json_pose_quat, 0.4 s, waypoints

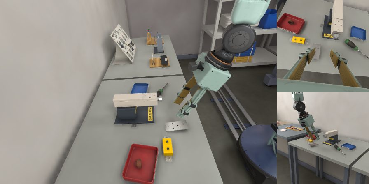R 774 182 98, 46 -7 -89, -1 -100 8, 71. Camera 882 706 570, 11 -80 -58, -99 -6 -11
{"arm": {"position": [0.774, 0.182, 0.098], "rotation": [0.040, 0.971, 0.004, 0.234], "gripper": 0.071}}

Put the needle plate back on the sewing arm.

{"arm": {"position": [0.785, 0.217, 0.063], "rotation": [0.000, 0.982, -0.001, 0.186], "gripper": 0.072}}
